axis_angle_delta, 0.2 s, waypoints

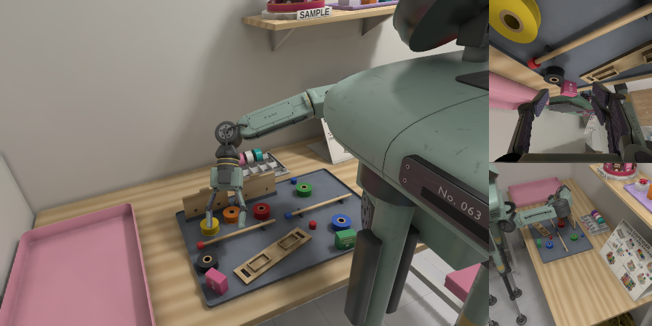R 504 281 99, -64 29 -71, -42 -91 0, 74. Base. Camera -148 392 668, 83 -23 -51, -30 -95 -7

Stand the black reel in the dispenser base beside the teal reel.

position: -1.3 2.5 -0.9; rotation: 0.01 0.02 -1.00 10.2
base: 0.0 0.0 0.0
